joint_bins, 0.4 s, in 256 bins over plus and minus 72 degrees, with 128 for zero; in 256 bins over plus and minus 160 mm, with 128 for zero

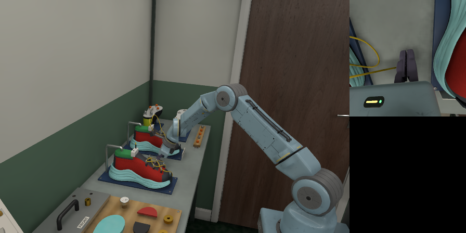R joints 36 54 2 82 30 31 99, 648 -335 27, 47 4 -88, 10 -99 0, 2. Torso joints 506. Camera 367 722 630, 19 -92 -33, -97 -22 7

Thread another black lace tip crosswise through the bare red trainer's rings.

126 131 126 123 127 131 130 50 128
